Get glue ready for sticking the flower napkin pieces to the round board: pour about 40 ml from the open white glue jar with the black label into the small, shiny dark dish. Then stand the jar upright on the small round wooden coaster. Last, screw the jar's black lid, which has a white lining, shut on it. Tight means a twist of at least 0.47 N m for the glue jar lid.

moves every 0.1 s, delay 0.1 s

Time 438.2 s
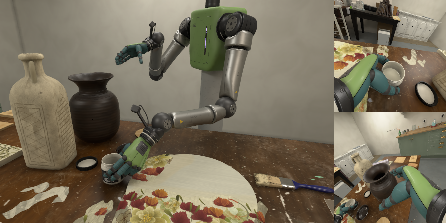C520 R455529508487557419401492511096t515488623i521606624m504606625r487607622l472604602e482563607 L456601394425566502502500600069t515499624i524415626m506416625r490460566l479461560e563574467

Li500504500
Lt500498500i500500499m501500500
Lt500486500i500505499m500506499r500500499l500500499
Lt501473499i499511499m500512498r500500497l501500497
Lt502465497i499516499m499516497
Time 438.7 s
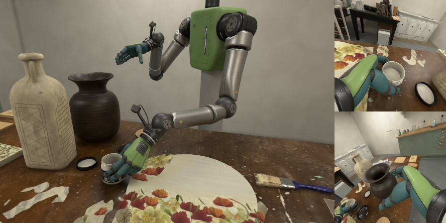C520 R455529508487557419401492511096t515488623i521606624m504606625r487607622l472604602e482563607 L456601394425566502502500600067t515498624i524417625m506416625r490460566l479461559e563574467

Lt502467497i499516499r500500497
Lt502466496i499518498m500518497r500500497l501500498
Ll501500498
Lm500517496r500500497l500500498
L500498500r500500497l500500498
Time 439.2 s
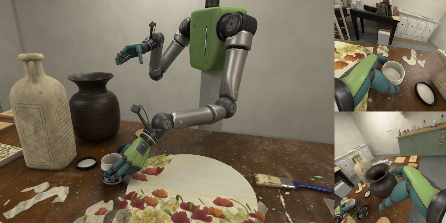C520 R455529508487557419401492511096t515488623i521606624m504606625r487607622l472604602e482563607 L456601394425566502502500600063t515496625i524418625m506417625r490460562l479461555e563574467

L501490501500501500500
L502480503500502500500r500499497l500499498
L505475510500507500500
L510475520500513500500
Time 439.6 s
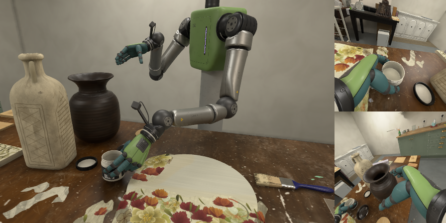C520 R455529508487557419401492511096t515488623i521606624m504606625r487607622l472604602e482563607 L456597394425566503504500600063t515496625i524419625m506417625r490460559l479460553e564574467

L516482531500518500500r500499499l500499499
L518491539501521500500
L519497542501522500500
L518499542500522500500r499499499l500499499
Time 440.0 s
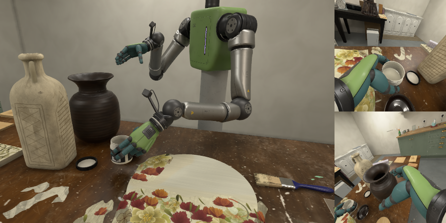C520 R455529508487557419401492511096t515488623i521606624m504606625r487607622l472604602e482563607 L462589407428566520527500596063t515496625i524419625m506417625r490459557l478459552e579573460

L513502534498518498500
L508504523495513495500
L505501511490507491500
L503496502486503488500e495497493
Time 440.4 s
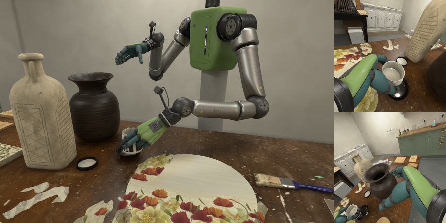C520 R455529508487557419401492511096t515488623i521606624m504606625r487607622l472604602e482563607 L468590422438570535551502586063t515496625i524419625m506417625r490458556l478458551e592569453

L501494498484501487500e490498493
L500495498483500487500e489498495
L500496500483500487500
L500498500484500487500
